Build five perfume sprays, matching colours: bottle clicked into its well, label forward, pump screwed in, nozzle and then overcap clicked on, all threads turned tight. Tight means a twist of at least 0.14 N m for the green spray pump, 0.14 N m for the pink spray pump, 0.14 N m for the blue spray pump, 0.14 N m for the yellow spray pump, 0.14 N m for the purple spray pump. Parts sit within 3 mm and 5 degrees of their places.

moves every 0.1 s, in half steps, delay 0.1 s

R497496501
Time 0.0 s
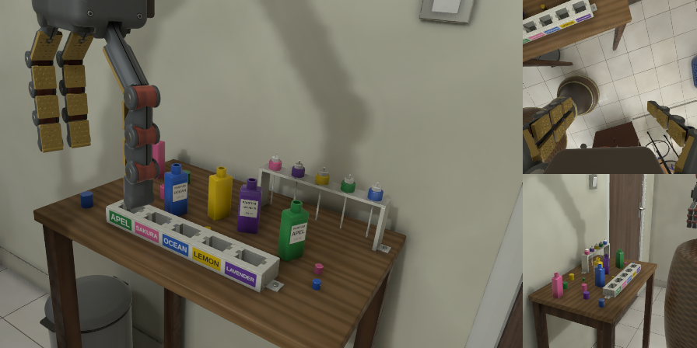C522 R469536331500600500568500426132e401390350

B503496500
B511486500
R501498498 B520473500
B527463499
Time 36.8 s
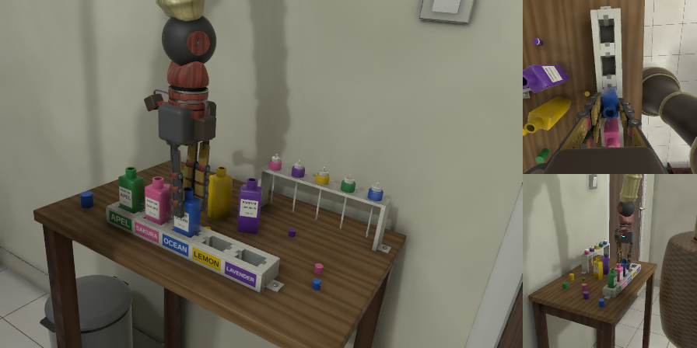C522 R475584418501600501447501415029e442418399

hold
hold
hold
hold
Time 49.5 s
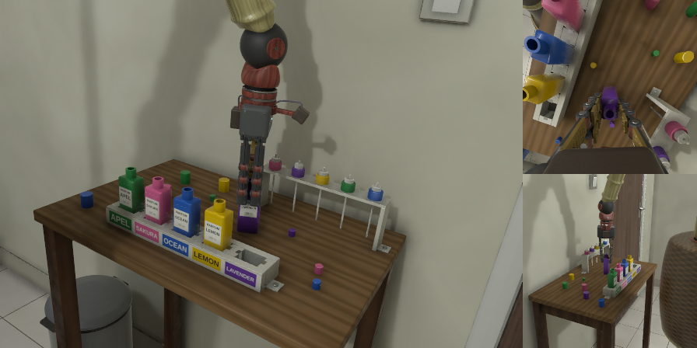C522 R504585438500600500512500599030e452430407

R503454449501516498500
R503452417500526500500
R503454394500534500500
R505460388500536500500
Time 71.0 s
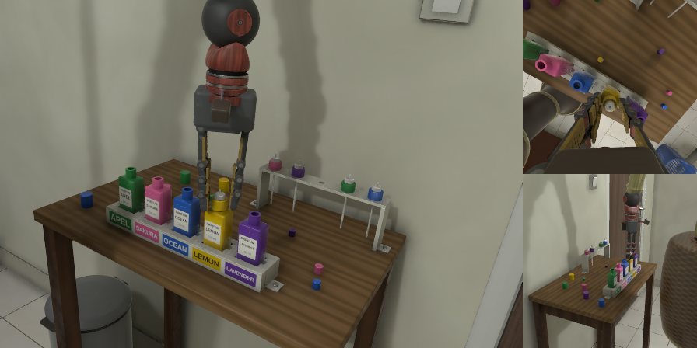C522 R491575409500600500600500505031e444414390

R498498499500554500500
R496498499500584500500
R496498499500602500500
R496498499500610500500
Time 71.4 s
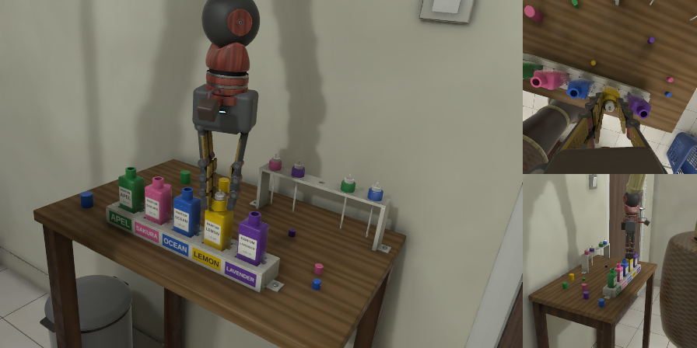C522 R491575409500600500596500471025e444414390

R498498499500612500500
R498498499500614500500
R498498499500612500500
R498498499500612500500
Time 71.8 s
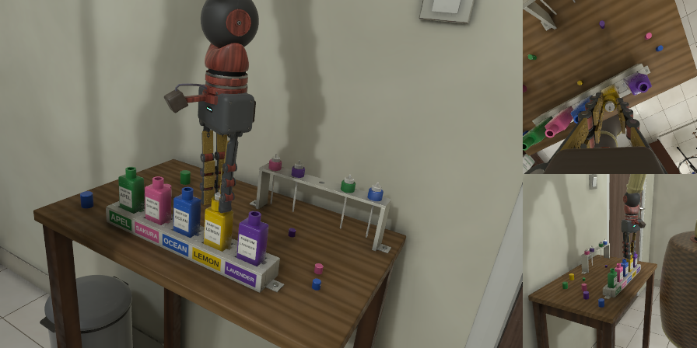C522 R491576409500600501545500411025e444414390

R498498499500612500500
R498498499500612500500
R498498499500612500500
R499498497500614500500
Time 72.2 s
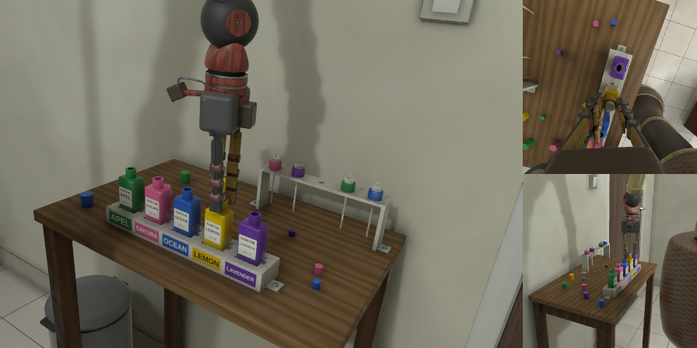C522 R491576409500600501467501406025e444415390

R497498497500614500500
R496498499500612500500
R496498499498612499500
R498498499499612502500
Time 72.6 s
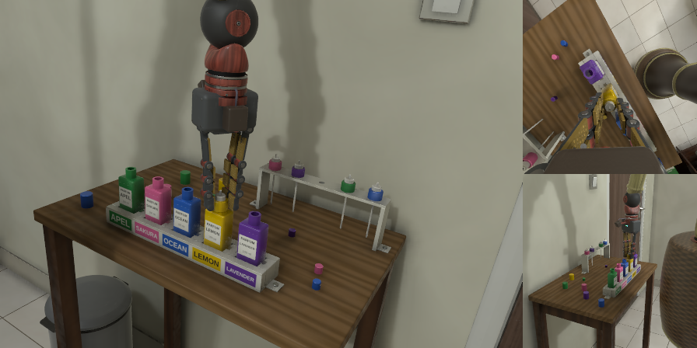C522 R491576409501600501409501459025e444414389

R498498499499612502500
R496498499499612502500
R496498499498610499500
R496498499500596500500
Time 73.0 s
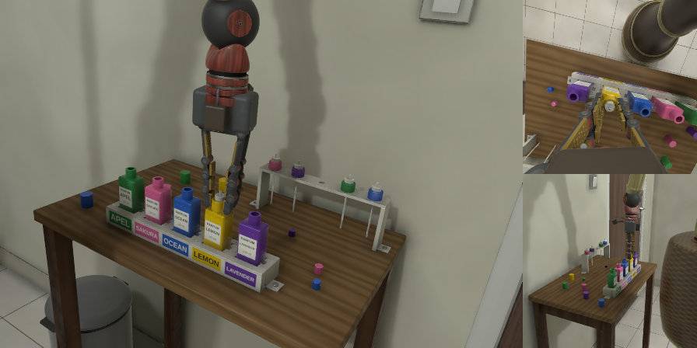C522 R491576409500600500407500537025e445415390

R496498499500576500500
R497498497500544500500
R497498497500518500500
hold
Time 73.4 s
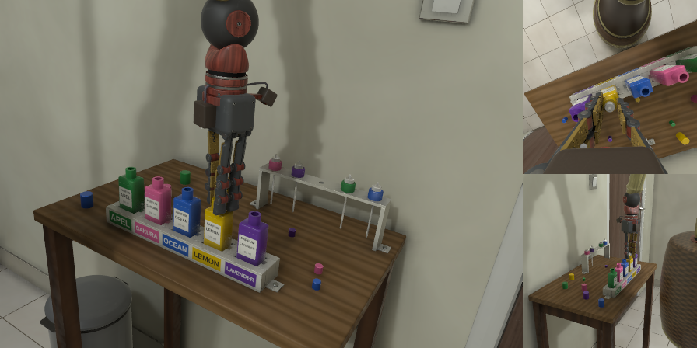C522 R491576409500600501438500579025e444415390

hold
R497498497498502499514
hold
hold
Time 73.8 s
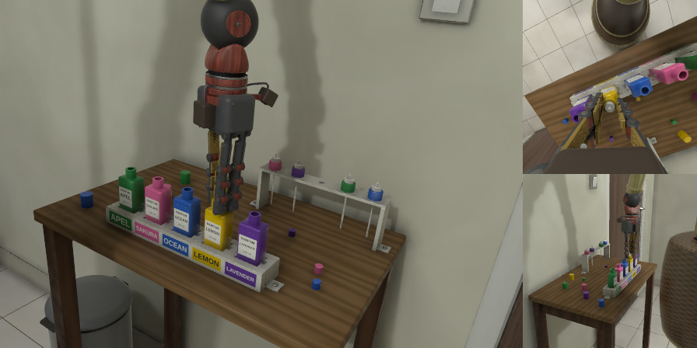C522 R491576409500600500440500580025e444415390

hold
hold
R499496502500500500500
R497484501
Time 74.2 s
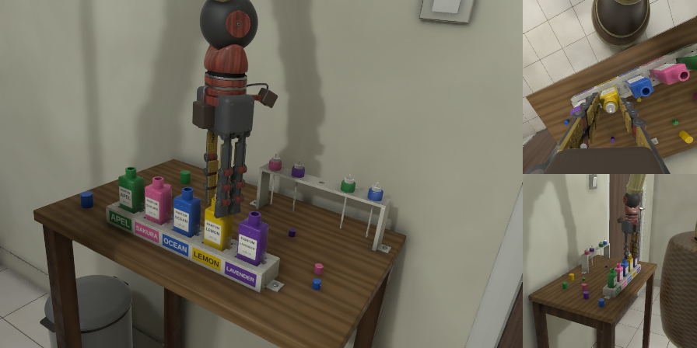C522 R490576408500600500440500580039e444415390

R498464499
R511442504500490500500
R534428511500472500500
R568438525500448500500
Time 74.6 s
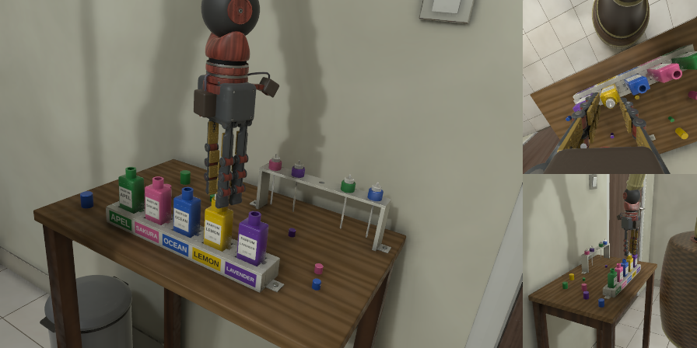C522 R491570409500600500438500579039e442411389

R600466535500424500500
R619492543499410502500
R626500546500404500500
R625498543501404498500
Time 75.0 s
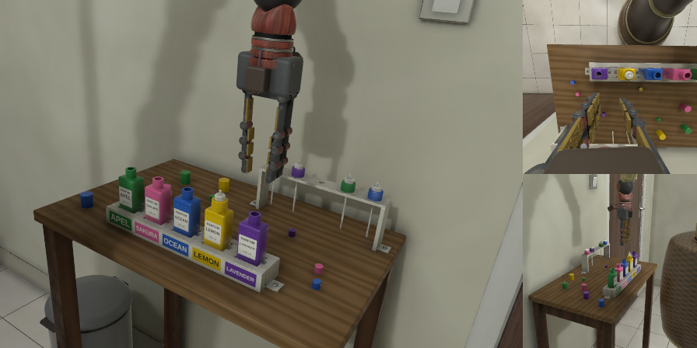C522 R510562415500600500408500540039e447414390

R621496541501404498500
R619494541501404498500
R621494543503402499500
R619498543503406497500
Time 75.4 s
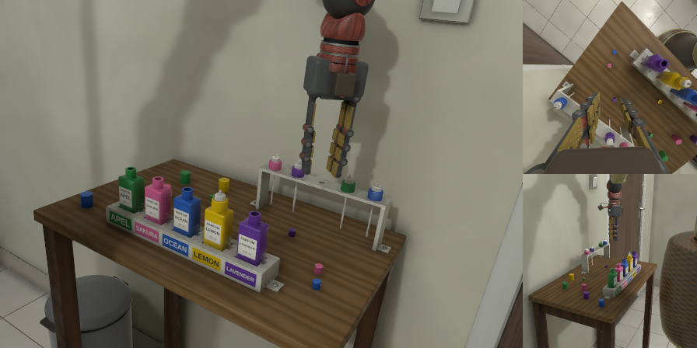C522 R537562424499600499404499472039e460428395

R611502540501412496500
R591510532501428496500
R557520520501452496500
R525524508501474496500
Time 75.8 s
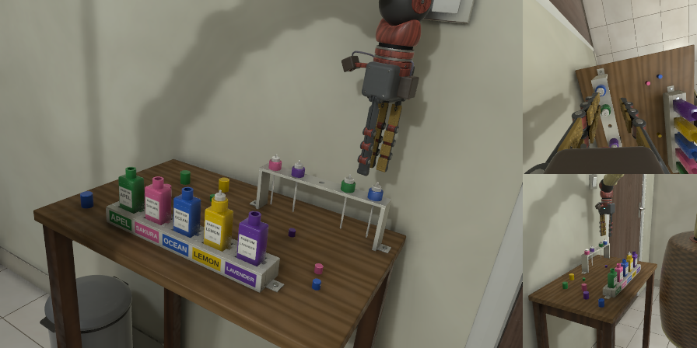C522 R560563433499600500438499421039e471450398

R506512502
Re512520509
hold
hold
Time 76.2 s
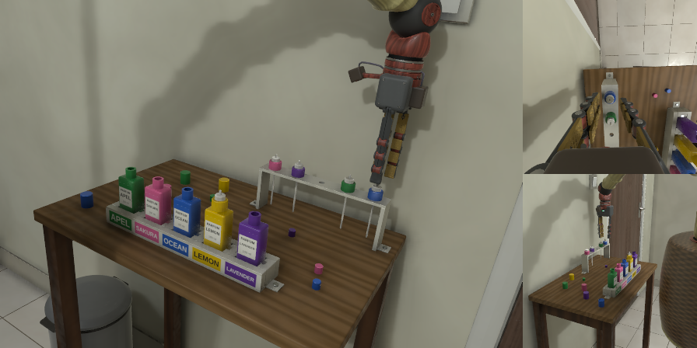C522 R564566434500600500448500415039e473456399

hold
hold
hold
R494496500
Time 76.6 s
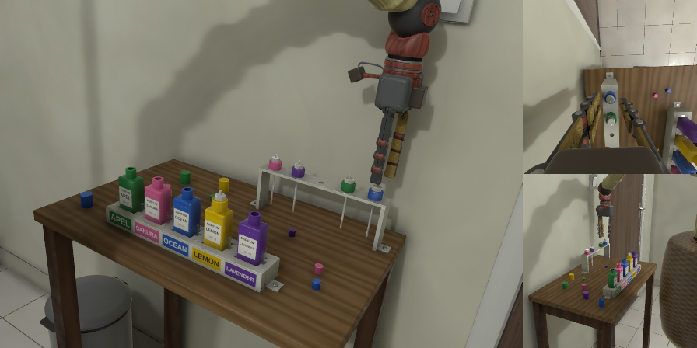C522 R564567434500600500448500415039e473456399

hold
hold
hold
R496512500
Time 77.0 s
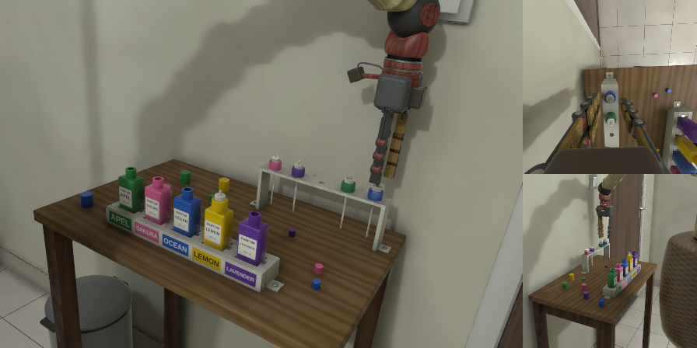C522 R564567434500600500448500415039e473455399

R496530500
R494544500
R496538499500500500476
R494522498
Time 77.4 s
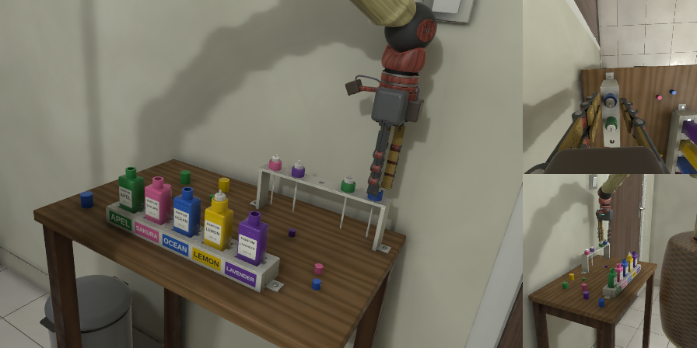C522 R564574434500600500448500415039e474460400

R494506498
R496496500
hold
hold
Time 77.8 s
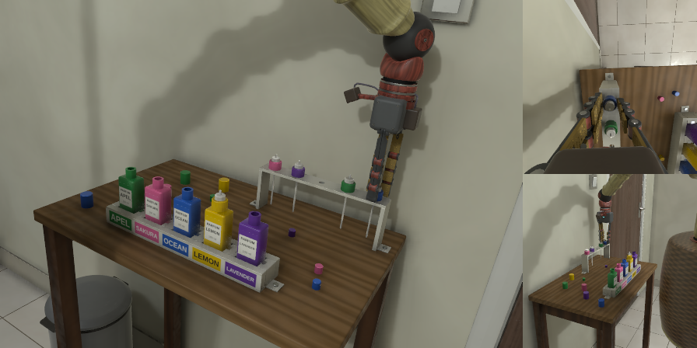C522 R564576434500600500448500415026e474462400

hold
hold
hold
R496474499
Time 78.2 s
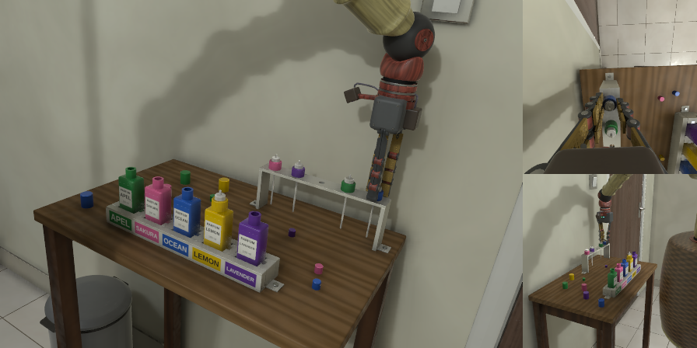C522 R564576434500600500448500415025e474462400

R496446499
R498404499
R492380499500498500500
R484368498500484500500
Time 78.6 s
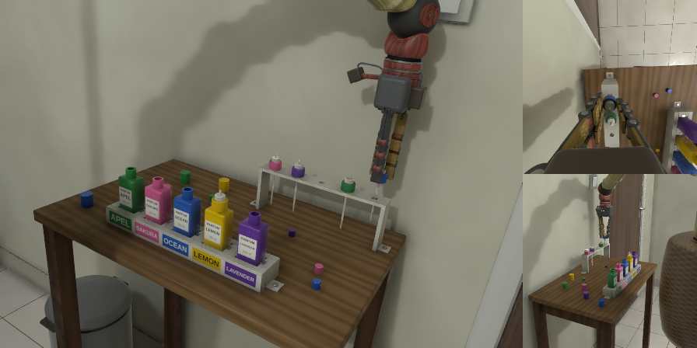C522 R564564434501600500448501415025e473455399

R467378496499462502500
R442418490499430502500
R422460486497402501500
R410490484497388501500
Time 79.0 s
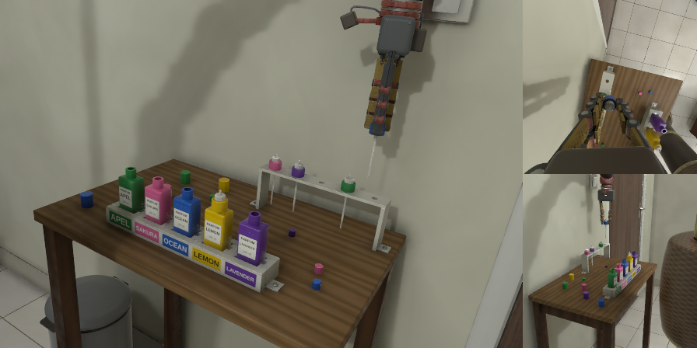C522 R556543432501600501482501402025e466435397

R410492484500386500500
R410494484499386502500
R408494483499384502500
R409496486499384502500
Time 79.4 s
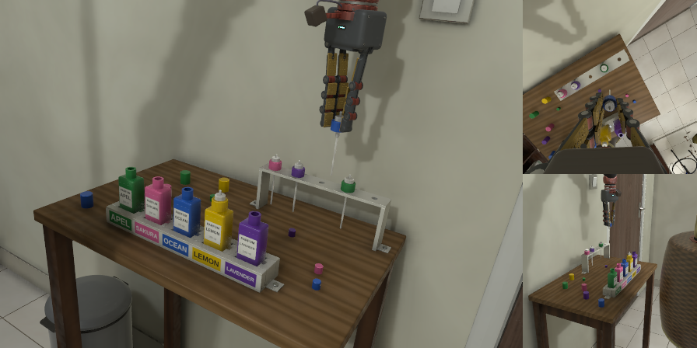C522 R538543429501600500560500420025e455419395

R409496486500384500500
R410496484500384500500
R408494483500384500500
R410494484499386502500
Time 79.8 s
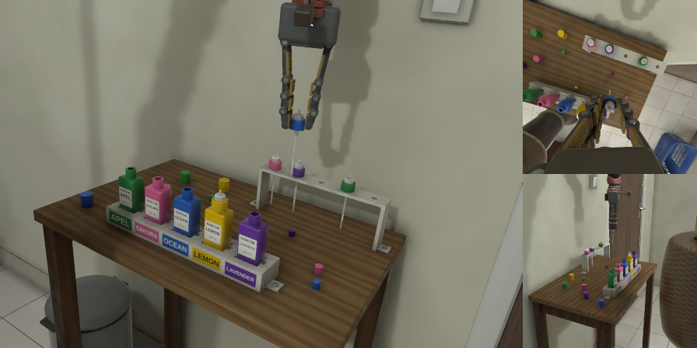C522 R519543426501600501600499491025e445408393

R410496484497386501500
R410496484498384499500
R410496484500384500500
R410494482499384502500
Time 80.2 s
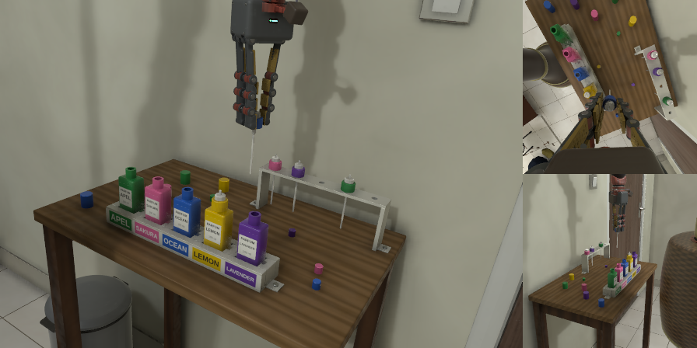C522 R500543423501600500574499568025e434400390

R410496482499386502500
R412500483499386502500
R416506484499392502500
R438518488499420502500
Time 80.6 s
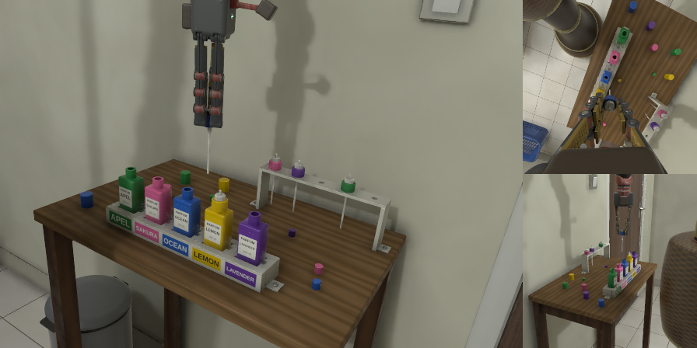C522 R482543419501600500500500600025e424394388

R462526492499452502500
R484520496502480501500
R496506499502494501500
hold
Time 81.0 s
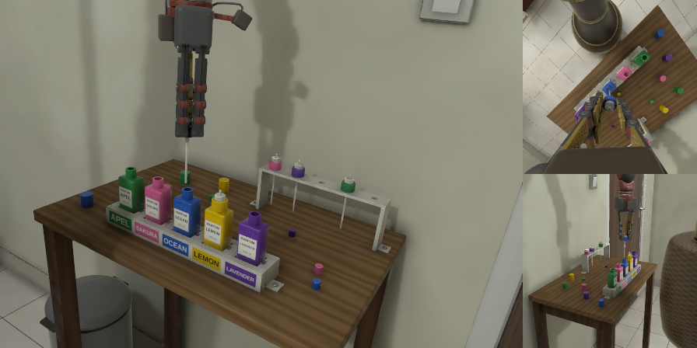C522 R475548418500600500470500595025e422394388

hold
hold
hold
R501498498
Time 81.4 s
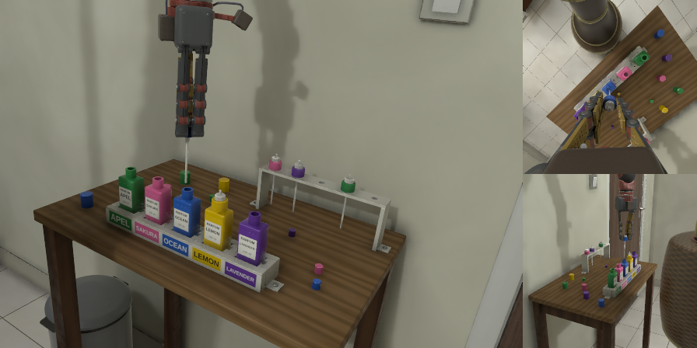C522 R475547418500600500470500595025e422394388

hold
hold
hold
R500516496
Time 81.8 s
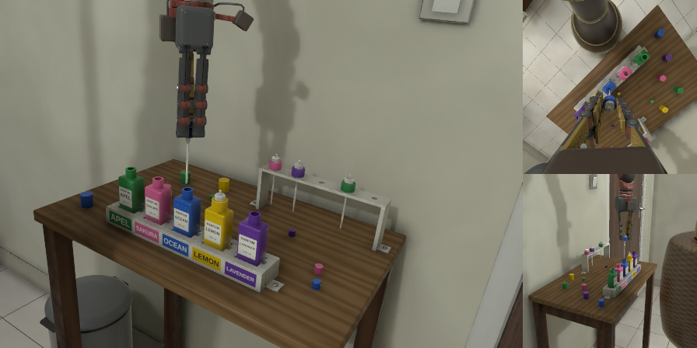C522 R475548418500600500470500595025e422394388

R500542496
R499574497
R498592499
R498590499501504498500
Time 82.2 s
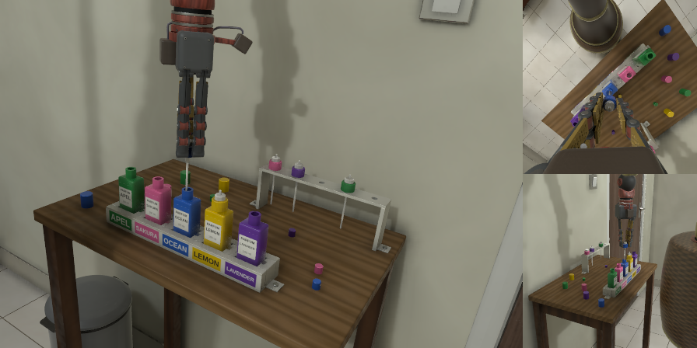C522 R476559418499600500470500595025e427399391

R496572499501514498500
R497544497501548498500
R497524497501582498500
R499512497501602498500
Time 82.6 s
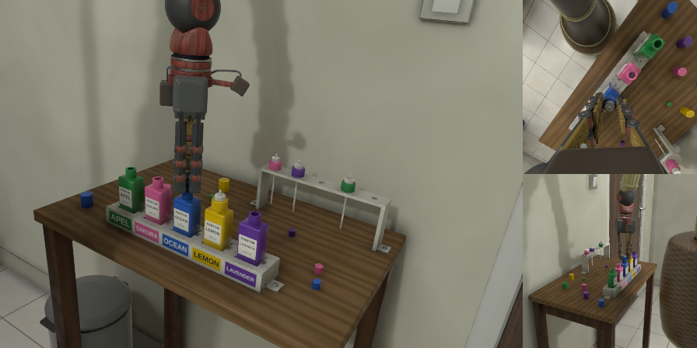C522 R476572418500600500493500600025e436409396

R497516497500608500500
R498508499499610502500
R496502499499610502500
R496500499499610502500
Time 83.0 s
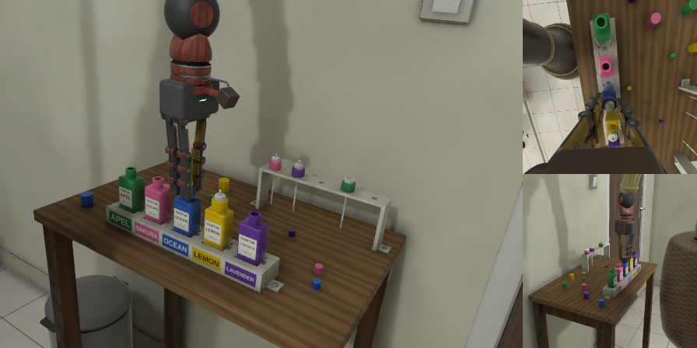C522 R476575418501600500565499576025e437411396

R496500499499610502500
R496500499499610502500
R497500497501610503500
R497500497502612501500
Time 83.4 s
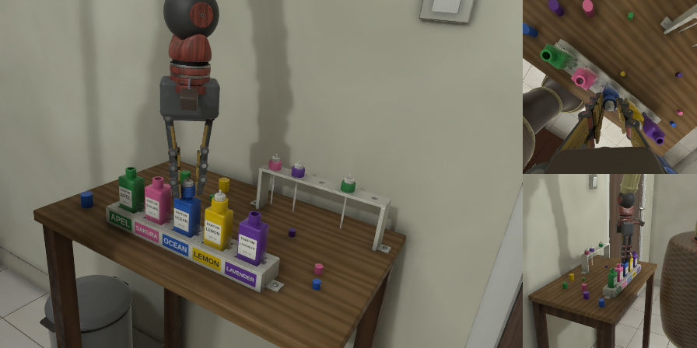C522 R476575418501600500600499507025e437411397

R496498499500612500500
R496498499499610502500
R497498497501610503500
R497498497502612501500
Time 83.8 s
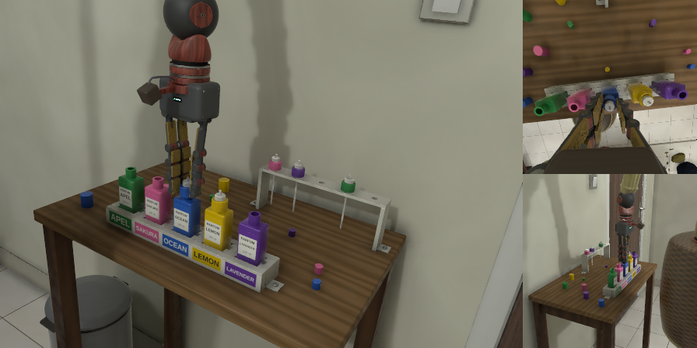C522 R476575418501600500575499434025e437411397

R497498497502612501500
R497498497502610501500
R497498497502610501500
R497498497502612501500
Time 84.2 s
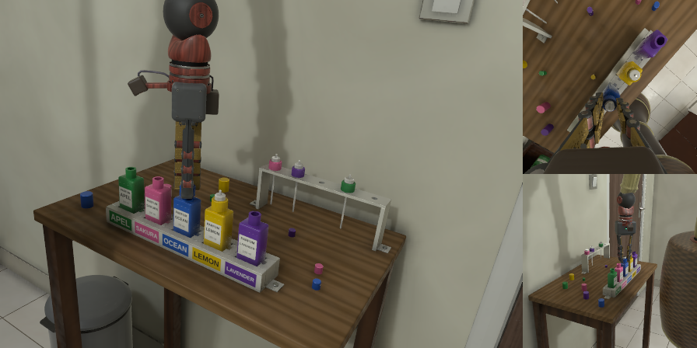C522 R475575418500600500505500400025e437411396

R497498497502612501500
R497498497500610500500
R497498497500610500500
R497498497501612498500
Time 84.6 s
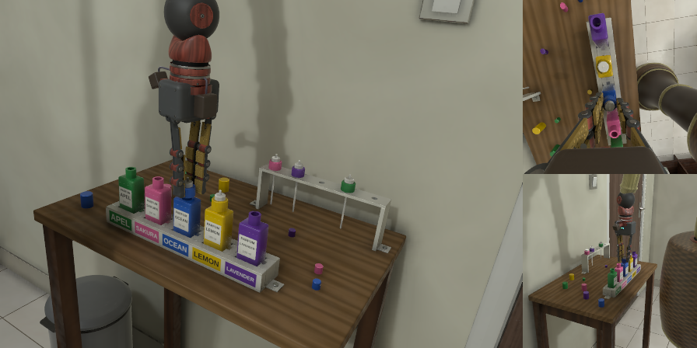C522 R475575418500600500432500427025e437411397

R497498497500612500500
R497498497500610500500
R497498497501610498500
R497498497500612500500
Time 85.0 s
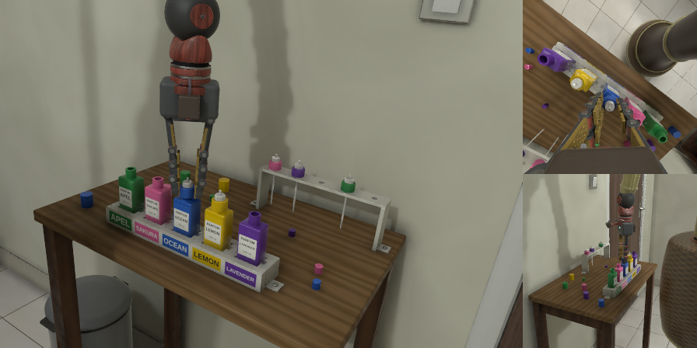C522 R476575418500600500400500498025e437411397

R497498497500608500511
R497498497500592500500
R497496497498572499500
R497496497498540499500
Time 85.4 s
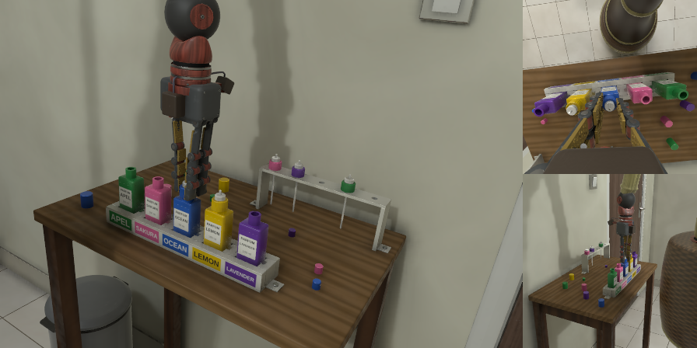C522 R476575418500600500423500564025e437411396

R496496499500514500500
hold
hold
hold
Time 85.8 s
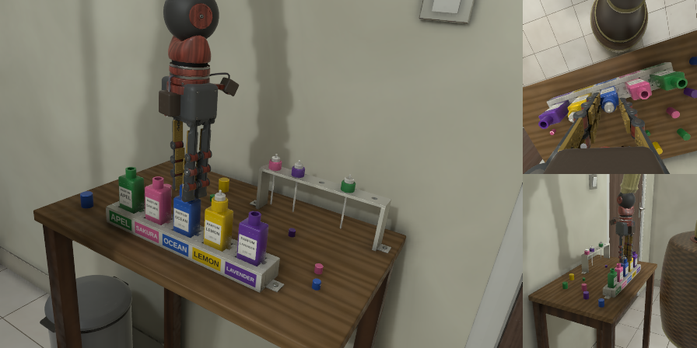C522 R475575418500600500431500573036e437411397

hold
R501498498501474498500
R499498497501444498500
R499496497500416500500
R499496497500398500500
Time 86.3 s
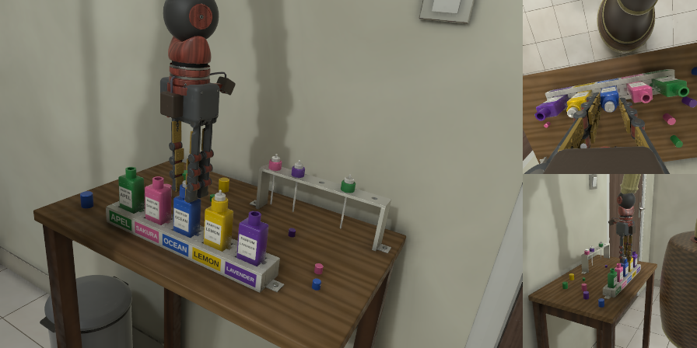C522 R475575418500600500419500558036e437411397

R499496497500390500500
R498498499500388500500
R498496499500388500500
R498496499500388500500
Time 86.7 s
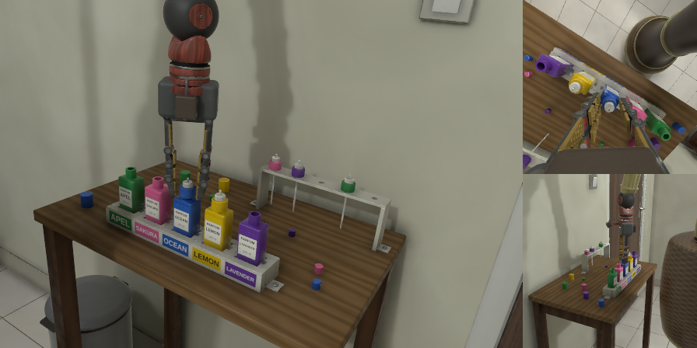C522 R476575418500600500401500486036e437411396

R499496497500388500500
R499498497500388500500
R498498499500388500500
R498498499500388500500
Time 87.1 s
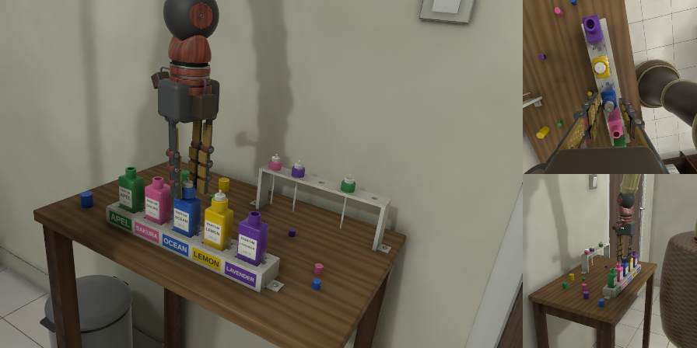C522 R476575418500600500442500419036e437411396

R498496499500388500500
R499496497500388500500
R499496497500388500500
R499498497500388500500
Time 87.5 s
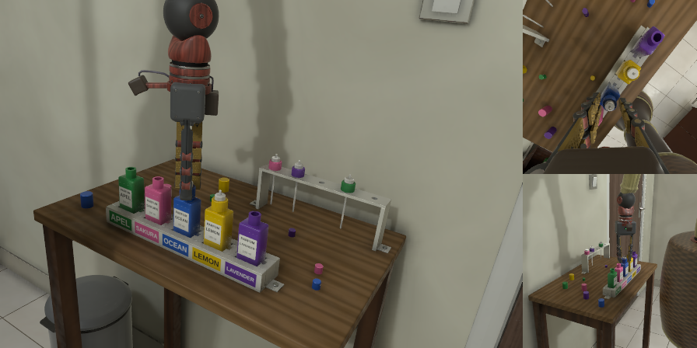C522 R475575418500600500519500402036e437411396

R498498499500388500500
R498498499500388500500
R498496499500388500500
R498496499500390500479
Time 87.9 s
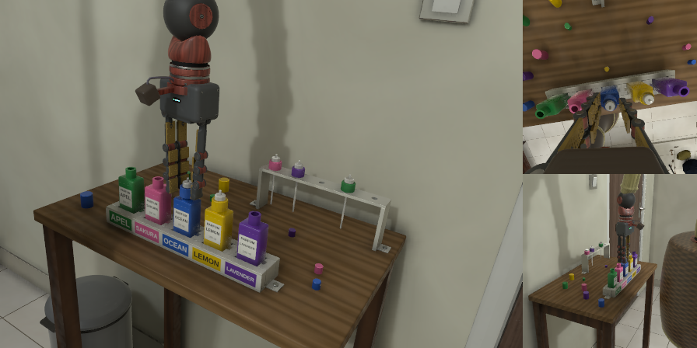C522 R475575418500600500584500446036e437411396

R498496499500406500500
R499498497500426500500
R499498497500458500500
R498496499500490500500
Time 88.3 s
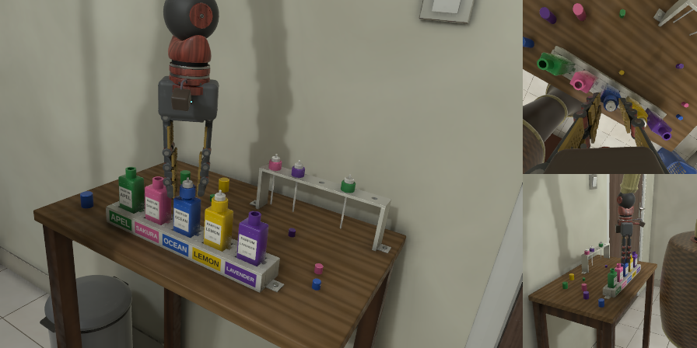C522 R475575418500600500599500511035e437411396

R500496500500524500500
R496496499500554500500
R496498499500584500500
R496498499500602500500
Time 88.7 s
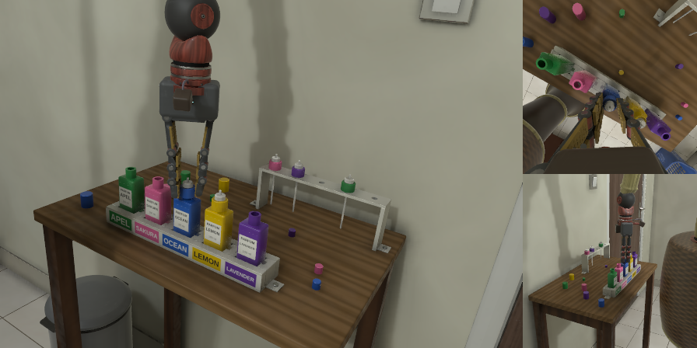C522 R476575418500600500600500499025e437411396

R496498499502610501500
R496498499500612500500
R498498499500614500500
R498498499500612500500
